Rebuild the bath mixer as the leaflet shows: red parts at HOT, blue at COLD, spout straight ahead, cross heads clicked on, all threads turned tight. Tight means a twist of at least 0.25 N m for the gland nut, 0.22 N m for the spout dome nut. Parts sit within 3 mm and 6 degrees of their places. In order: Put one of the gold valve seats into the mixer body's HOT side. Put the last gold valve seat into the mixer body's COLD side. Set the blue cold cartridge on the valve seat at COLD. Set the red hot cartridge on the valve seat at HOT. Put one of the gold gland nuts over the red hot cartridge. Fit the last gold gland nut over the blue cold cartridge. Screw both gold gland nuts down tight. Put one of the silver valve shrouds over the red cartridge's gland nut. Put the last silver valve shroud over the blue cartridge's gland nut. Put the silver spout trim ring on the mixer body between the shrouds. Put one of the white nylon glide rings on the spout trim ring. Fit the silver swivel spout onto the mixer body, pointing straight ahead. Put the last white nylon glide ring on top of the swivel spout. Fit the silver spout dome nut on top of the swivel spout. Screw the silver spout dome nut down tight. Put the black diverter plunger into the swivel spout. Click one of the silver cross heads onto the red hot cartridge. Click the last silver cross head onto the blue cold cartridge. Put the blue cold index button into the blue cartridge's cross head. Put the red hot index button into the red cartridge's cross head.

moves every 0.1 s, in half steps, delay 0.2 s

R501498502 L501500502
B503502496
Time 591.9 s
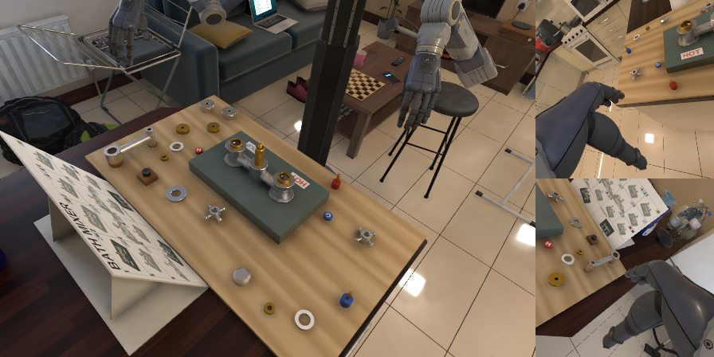C547 R418624482500600500476500403096t515488623i521606624m504606625r487607622l472604602e460619556 L597626435500600500524500597096t515512623i521394624m504394625r487393622l472396602e663619485

R503498501 B510508485
L504500500 B519516470
L506502495 B529523456
B537529445
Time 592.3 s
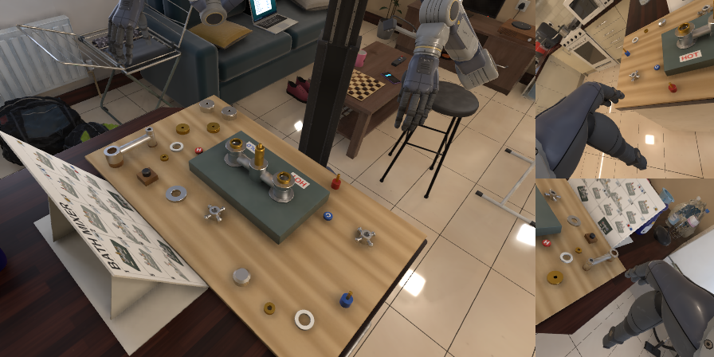C547 R417624485500600500473500404096t515488623i521606624m504606625r487607622l472604602e461618556 L595625432500600500527500596096t515512623i521394624m504394625r487393622l472396602e663619481

B543534437
B547536432
B549536429
B548535430
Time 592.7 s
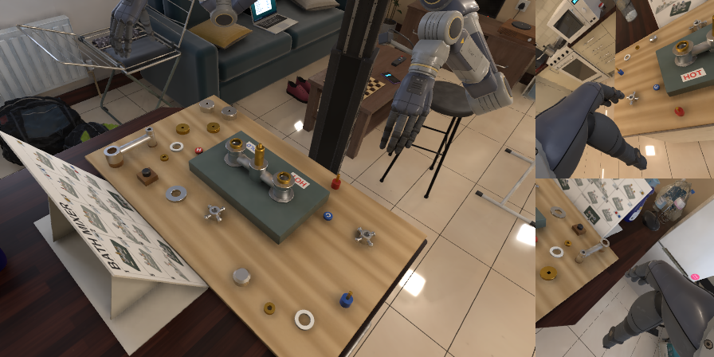C547 R416624492500600500457500410096t515488623i521606624m504606625r487607622l472604602e471618556 L582626409500600500543500590096t515512623i521394624m504394625r487393622l472396602e658619450

B544533434
B538530442
B531525453
R504498508 B523518466
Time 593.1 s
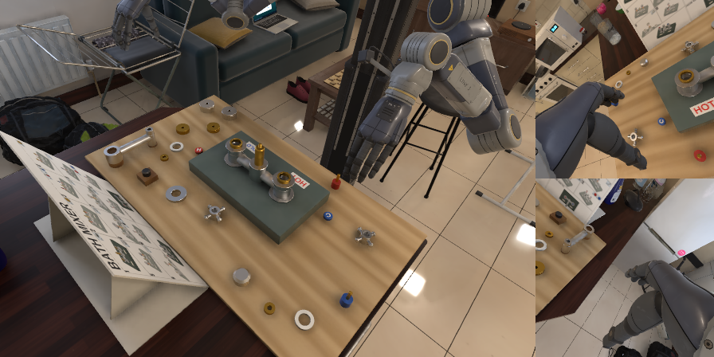C547 R415624502500600500439500421096t515488623i521606624m504606625r487607622l472604602e482618553 L560626386500600500561499579096t515512623i521394624m504394625r487393622l472396602e643619410

B513510480
hold
hold
hold
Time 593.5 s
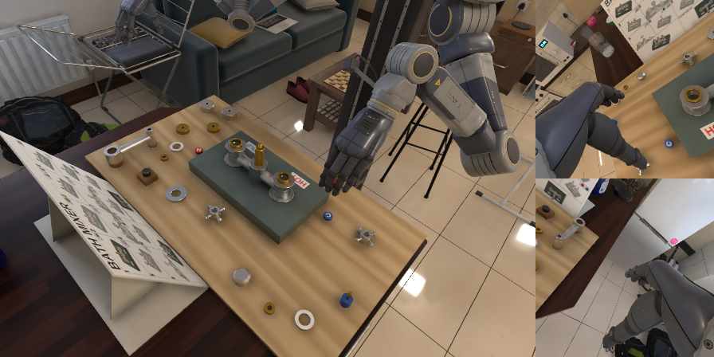C547 R416624506500600500432500427096t515488623i521606624m504606625r487607622l472604602e488619551 L550626378500600501568499573096t515512623i521394624m504394625r487393622l472396602e632619391

hold
hold
hold
hold
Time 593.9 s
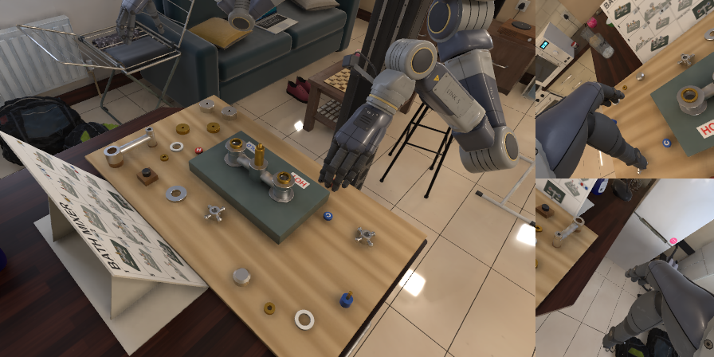C547 R416624508500600500432500427096t515488623i521606624m504606625r487607622l472604602e488619552 L550626380500600500568500574096t515512623i521394624m504394625r487393622l472396602e632619392

hold
hold
R514490483500490500500 L512490486500510500500
R526482459500476500500 L524482466500522500500
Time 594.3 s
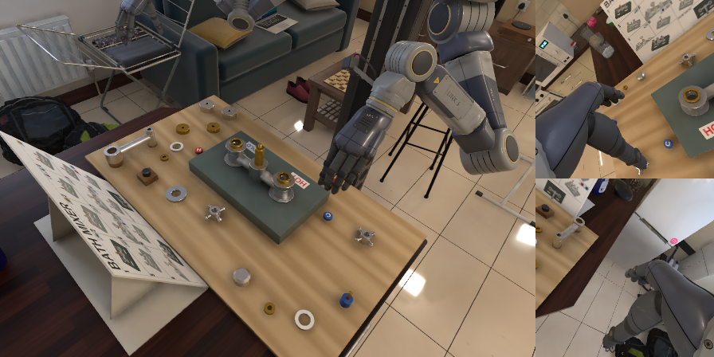C547 R415624507500600500432500427096t515488623i521606624m504606625r487607622l472604602e488618551 L550626379500600500568500574096t515512623i521394624m504394625r487393622l472396602e632619391

R541472434500462500500 L537472443500536500500
R554464416500454500500 L548464428500548500500
R561458406499446502500 L556456417499556502500
R563456403499444502500e457468467 L559452415499558502500
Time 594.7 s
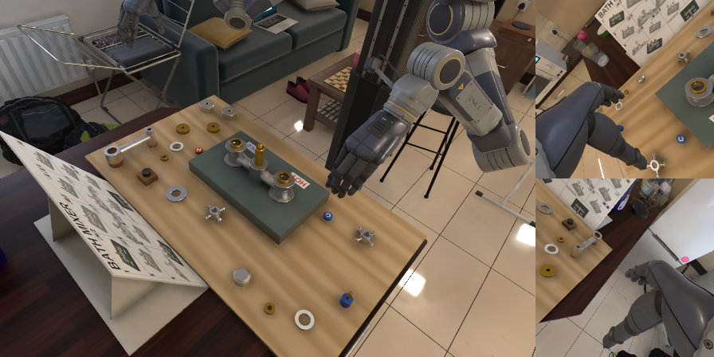C547 R422620497500600500449500414096t515488623i521606624m504606625r487607622l472604602e485617549 L555621370501600500582499558096t515512623i521394624m504394625r487393622l472396602e637617392

R558458406500446500500e456464465 L555454421499556502500
R553464417498452499500 L546460430500550500500
R541472438498464499500 L534470448500538500500
R526482459498476499500 L523480467500524500500
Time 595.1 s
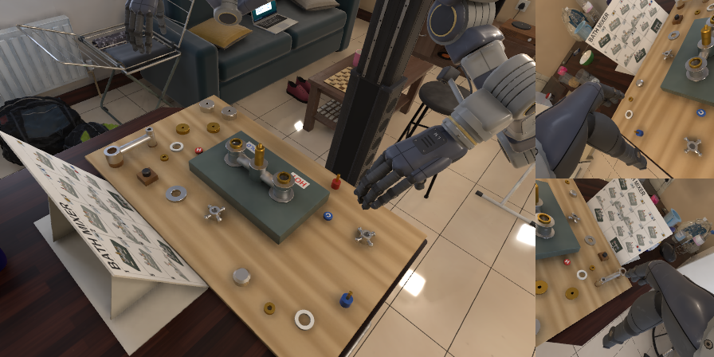C547 R434611475499600500488500401096t515488623i521606624m504606625r487607622l472604602e477611542 L567611352500600500598500519096t515512623i521394624m504394625r487393622l472396602e644608388

R513490482498488499500 L512490486500512500500
R507496497500496500500 L506496499
R502498504
hold
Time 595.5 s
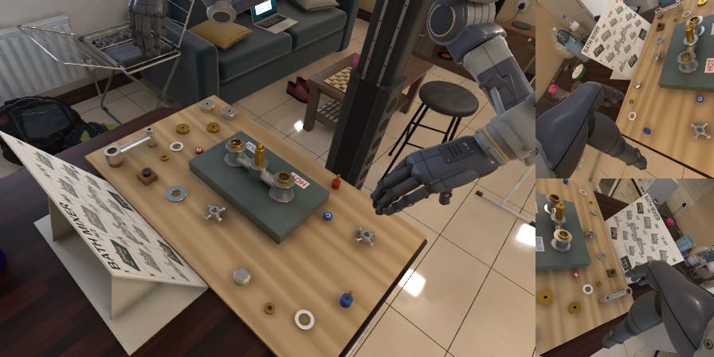C547 R439608467500600500504500400096t515488623i521606624m504606625r487607622l472604602e472607536 L570608345500600500600500503096t515512623i521394624m504394625r487393622l472396602e643601384

hold
hold
R502504501 L500504503
R502516501e499516502 L500514503e503514500
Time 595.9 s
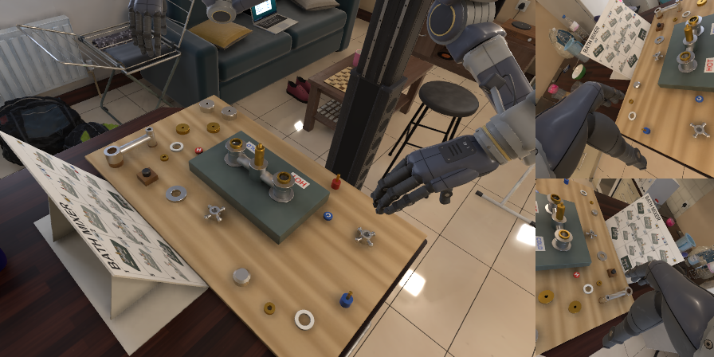C547 R439608467500600500504500400096t515488623i521606624m504606625r487607622l472604602e472607536 L571608345500600500600500504096t515512623i521394624m504394625r487393622l472396602e643601384

R500532503e497532500 L502530501e501530498
R500544503e500544500 L502544501e500544500
R502550501e503548500 L502552501e500548503
R502548501e503548500 L502548501e500548503
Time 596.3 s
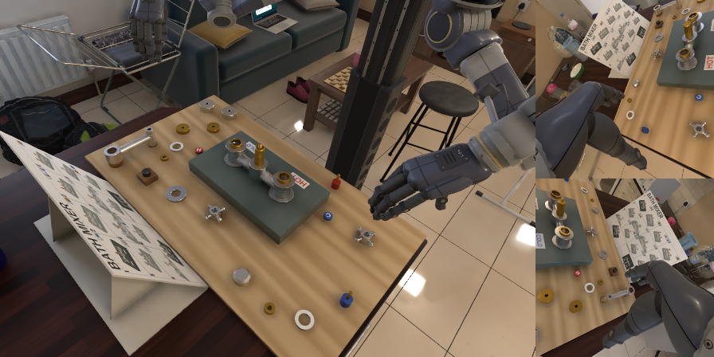C547 R439613467500600500504500400096t515488623i521606624m504606625r487607622l472604602e472611537 L571613345500600500600500504096t515512623i521394624m504394625r487393622l472396602e643605384

R502542504e501544498 L502542501e498544499
R502536504e498540499 L500536503e498540499
R502526501e494532498 L500526503e499532494
R502510501
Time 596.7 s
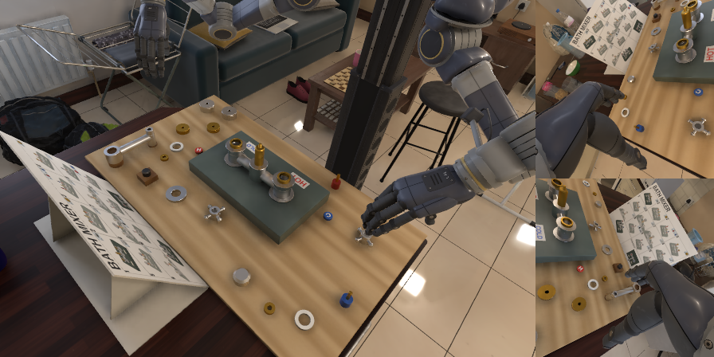C547 R439624467500600500504500400096t515488623i521606624m504606625r487607622l472604602e472621537 L571624345500600500600500504096t515512623i521394624m504394625r487393622l472396602e644615385

hold
hold
hold
hold
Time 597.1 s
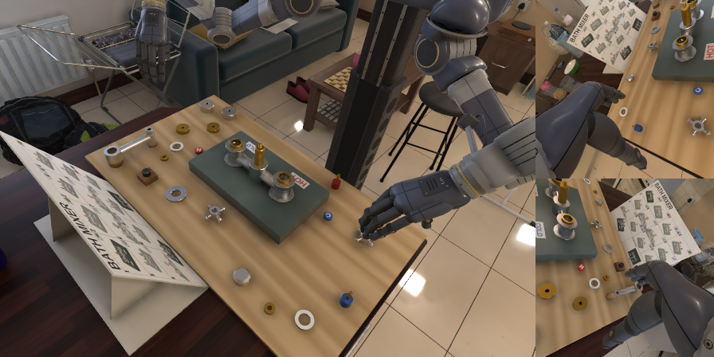C547 R439626467500600500504500400096t515488623i521606624m504606625r487607622l472604602e472625537 L570626345500600500600500504096t515512623i521394624m504394625r487393622l472396602e643619384

E503502
E518515
E540532
E554542
E547537
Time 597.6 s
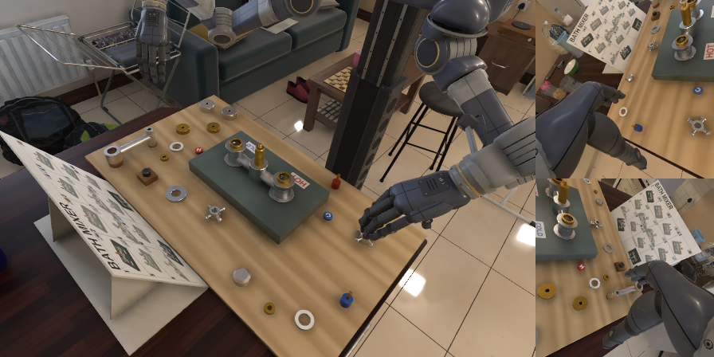C547 R439626467500600500504500400096t515488623i521606624m504606625r487607622l472604602e472625537 L570626345500600500600500504096t515512623i521394624m504394625r487393622l472396602e644619384

hold
hold
hold
hold
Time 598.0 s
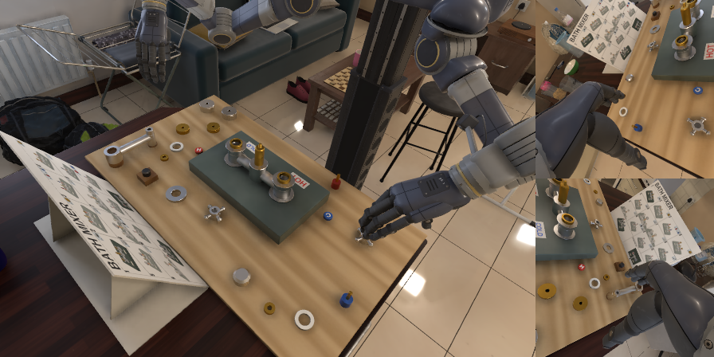C547 R439626467500600500504500400096t515488623i521606624m504606625r487607622l472604602e472625537 L570626345500600500600500504096t515512623i521394624m504394625r487393622l472396602e644619384

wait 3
Rm500498500
Ri498500500m500481499r500489501l500498501
Ri496500500m500456485r500458494l502476507
Ri495500500m502445462r502437467l506446496
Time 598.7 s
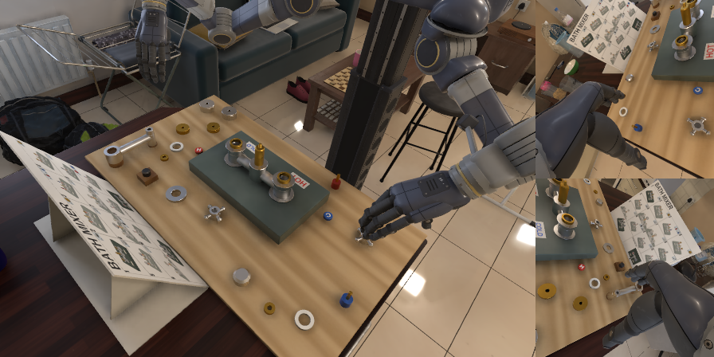C547 R439626467500600500504500400096t515488623i521606624m504605625r487606622l472604602e472625537 L570626345500600500600500504096t515512623i521394624m504394625r487393622l472396602e644619384

Rm502459456r503449447l507439468
Ri498500500m502482469r502477457l505461455
Rl501489465
Rm500499494r500500496l500501484
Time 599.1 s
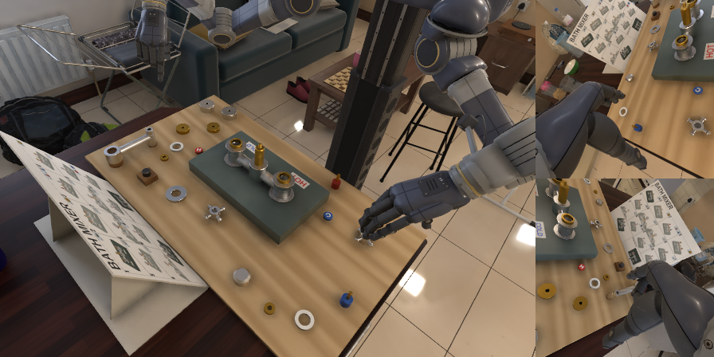C547 R439626467500600500504500400072t515488623i516604624m506545585r490540580l478541587e472625537 L570626345500600500600500504096t515512623i521394624m504394625r487393622l472396602e644619384

Rm500500495r500500498l500501494
Rr500501495l501500497 Lm500502500
Rr500500498 Li498500500m500519499r500511501l500502501
Rr500500498 Li496500500m500544485r500542494l502524507
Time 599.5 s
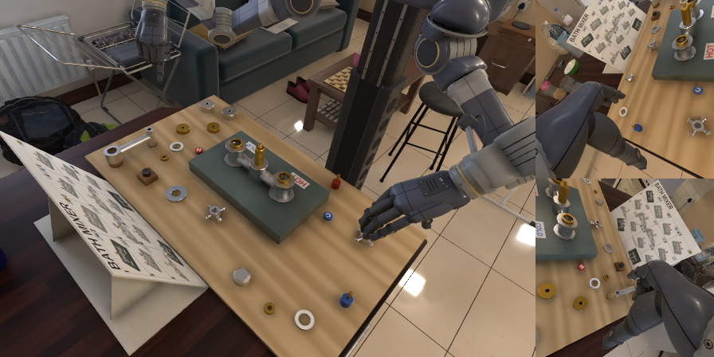C547 R439626467500600500504500400072t515488623i515605624m506543575r490540570l478539561e472625537 L570626345500600500600500504096t515512623i521394624m504394625r487393622l472396602e643619384

Rr500500499 Li495500500m501555462r502563467l506554496
Lm502541456r503551448l507561468
Li498500500m502518469l505539455
Lm501504487l501511465
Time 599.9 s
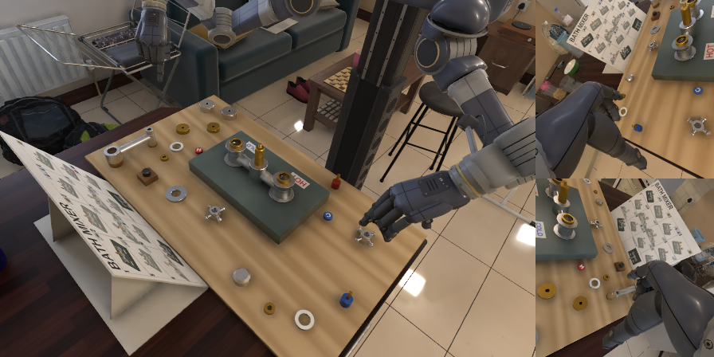C547 R439626467500600500504500400072t515488623i515606624m506544574r490540567l479539560e472625537 L570626345500600500600500504076t515512623i517395624m505447599r488450603l476437606e644619384

Lm500501494l500499484
R501500501t500501500i500499500 Lt500499500i500501500m500500495r500499495l500499494
R502510493500498500500t500509502i500491502 L497504500t500491501i500509501m500500497l501500497
R503526479499496499500t500512501i500488501 L488512495499498501500t500487501i500511501
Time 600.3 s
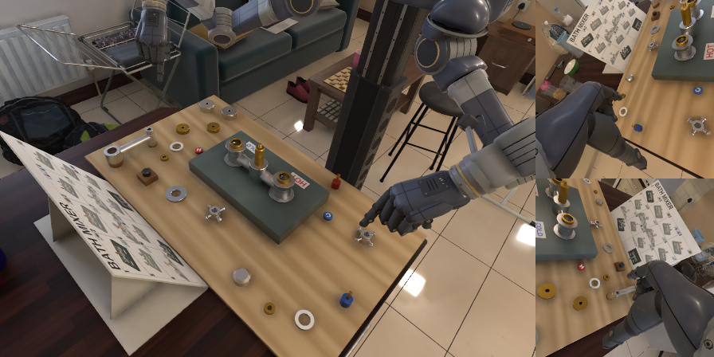C547 R439626467500600500504500400072t515488623i515605624m506544574r490540567l479539560e472625537 L570626345500600500600500504072t515512623i515395624m506456577r490461570l478461562e644619384

R503548462499492499500t500514499i500485496 L475522490499496501500t500486499i500515495
R503568446499488501500t500511495i500488492 L464530487500494500500t500488493i500514489
R502580434499486501500t500511489i501486483 L454538482500492500500t500487486i500514483
R504588427497486500500t501512484i501489486 L447544480499492501500t501489485i501511488
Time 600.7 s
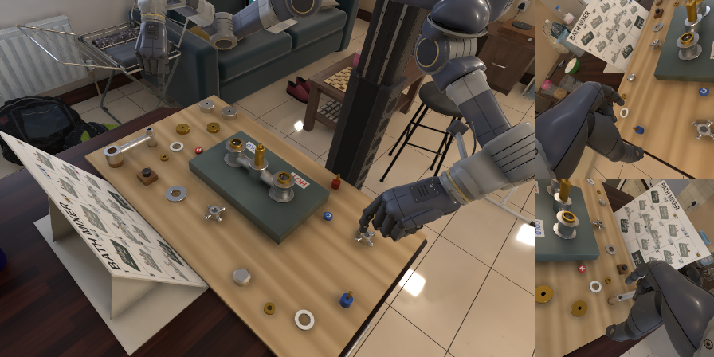C547 R439634461500600500508500400049t515502624i516589623m506544574r490540567l479539560e473628534 L566630343499600500600501506048t515497623i516411622m506456575r490460566l479461560e642620384

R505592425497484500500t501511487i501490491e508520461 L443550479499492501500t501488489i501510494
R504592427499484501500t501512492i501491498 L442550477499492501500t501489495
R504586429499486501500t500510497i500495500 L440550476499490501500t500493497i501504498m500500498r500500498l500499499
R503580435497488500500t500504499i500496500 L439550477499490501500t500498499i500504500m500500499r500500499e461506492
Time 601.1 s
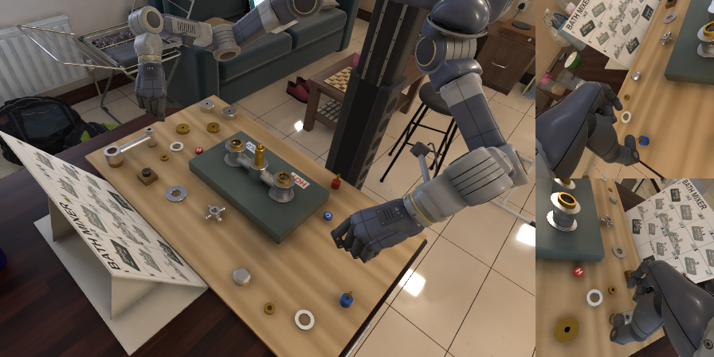C547 R439654445501600499520499402027t517517608i517574607m506544574r490540567l479539560e475634525 L554640338499600500599501512026t516482608i516427608m506456575r490460566l479461560e635623382

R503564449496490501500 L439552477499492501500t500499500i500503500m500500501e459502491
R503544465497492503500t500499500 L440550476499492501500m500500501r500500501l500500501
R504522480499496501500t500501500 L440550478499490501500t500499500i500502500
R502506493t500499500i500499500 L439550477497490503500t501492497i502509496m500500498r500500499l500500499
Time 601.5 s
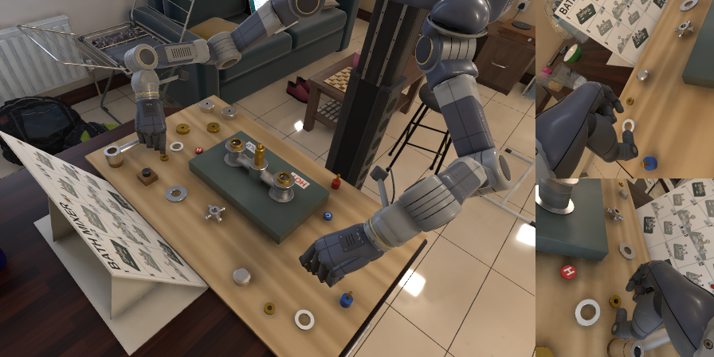C547 R439670431501600498529497404018t517523606i517569607m506543574r490540567l479539560e475635516 L540652333499600500598501518018t517477607i517431608m506456574r490460565l479460559e626625381

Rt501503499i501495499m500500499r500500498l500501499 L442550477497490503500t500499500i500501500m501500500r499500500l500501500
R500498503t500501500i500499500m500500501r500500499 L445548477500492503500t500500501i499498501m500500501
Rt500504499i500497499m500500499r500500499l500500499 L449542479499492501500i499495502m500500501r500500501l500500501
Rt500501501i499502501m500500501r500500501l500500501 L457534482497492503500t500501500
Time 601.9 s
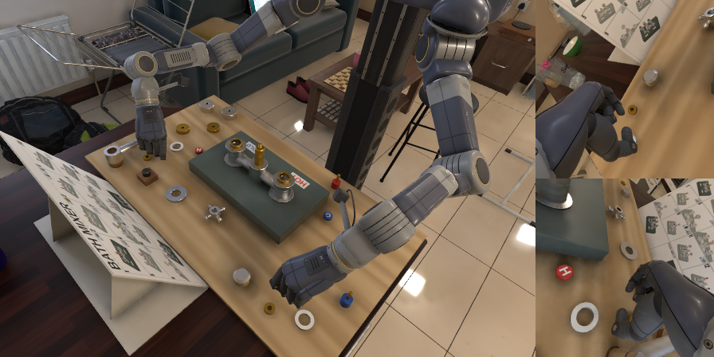C547 R439672429501600497530497405016t517524606i518566607m506543573r490540566l479539559e475636513 L527663327498600500597502525012t517473606i518435606m507457574r490460566l479461559e615626380

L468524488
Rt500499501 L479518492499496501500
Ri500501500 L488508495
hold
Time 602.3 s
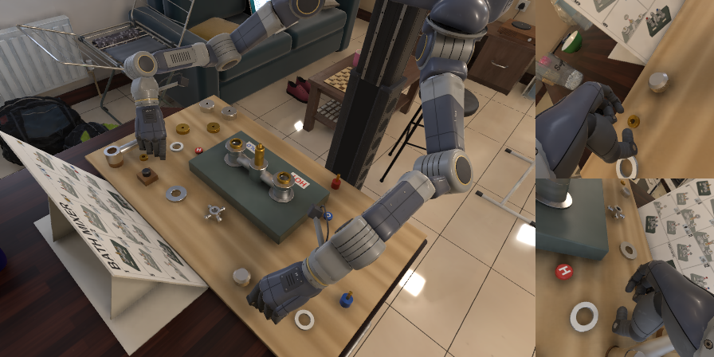C547 R439672429501600497530497405014t517526607i517568608m506543574r490540566l478539560e475636514 L518671324497600499596503529016t517475606i517432608m506456574r490460566l478461560e605626380

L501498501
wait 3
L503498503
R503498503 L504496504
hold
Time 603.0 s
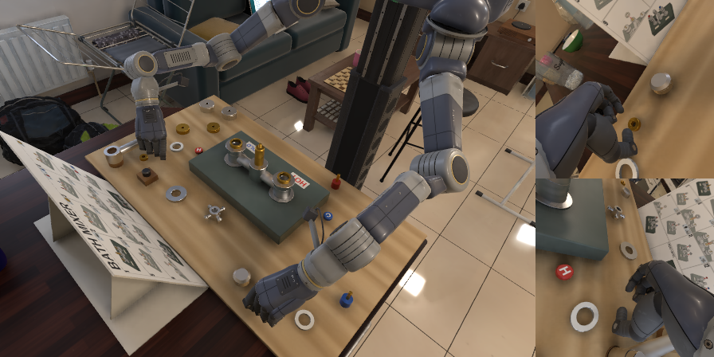C547 R439672430501600497530497405015t517525607i517568608m506543574r490540566l478539560e475636514 L517672323497600499595503530016t517475606i517431608m506456574r490460566l478461560e603625380

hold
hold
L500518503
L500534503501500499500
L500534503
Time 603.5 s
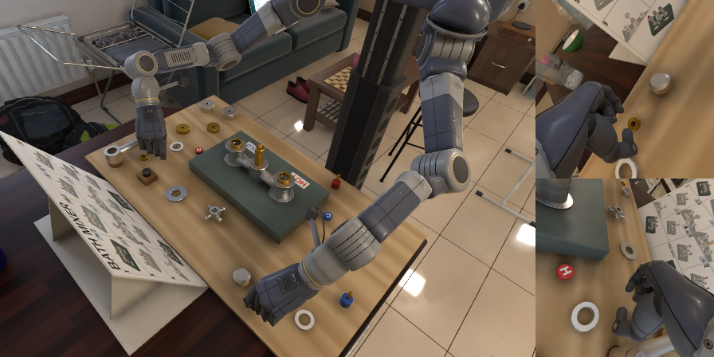C547 R439672430501600497530497405015t517525607i517568608m506543574r490540566l478539560e476636514 L517671323497600499595503530016t517475606i517431608m506456574r490460566l478461560e603625380

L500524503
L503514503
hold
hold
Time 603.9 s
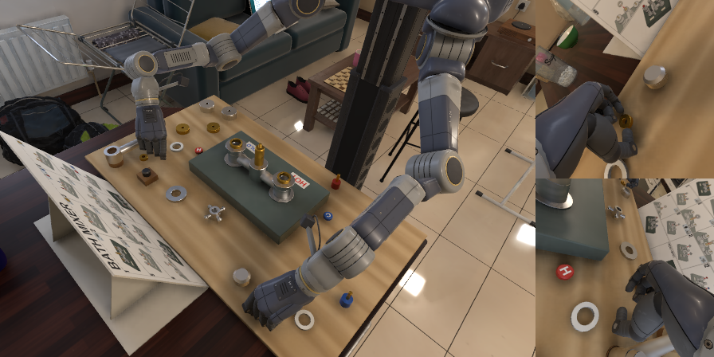C547 R439672430501600497530497405015t517525607i517568608m506543574r490540566l478539560e476636514 L517678324498600499595502530016t517475606i517431608m506456574r490460566l478461560e601627381

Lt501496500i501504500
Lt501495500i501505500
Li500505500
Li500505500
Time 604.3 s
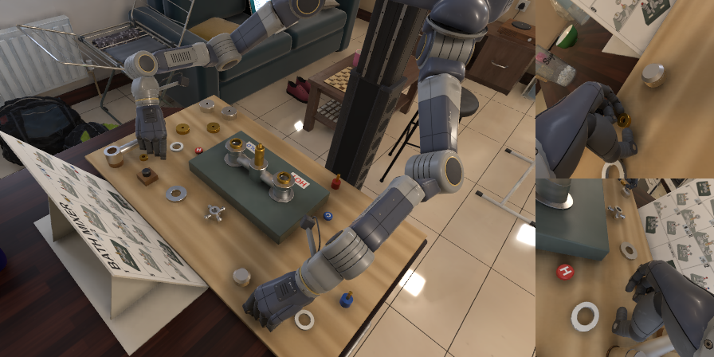C547 R439672430501600497530497405015t517525607i517568608m506543574r490540566l478539560e476636514 L517679324498600499595502530013t517473606i518433608m506456574r490460566l478461560e601628381

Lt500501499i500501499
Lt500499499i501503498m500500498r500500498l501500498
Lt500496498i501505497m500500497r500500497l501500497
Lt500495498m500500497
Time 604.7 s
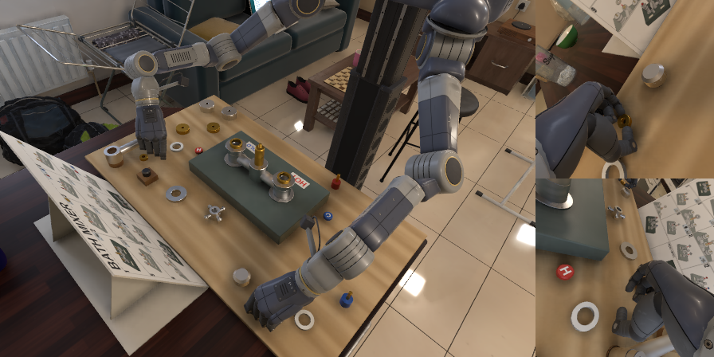C547 R439672430501600497530497405015t517525607i517568608m506543574r490540566l478539560e476636514 L517679324498600499595502530011t518472606i518436608m506457574r490460566l478461560e601628381

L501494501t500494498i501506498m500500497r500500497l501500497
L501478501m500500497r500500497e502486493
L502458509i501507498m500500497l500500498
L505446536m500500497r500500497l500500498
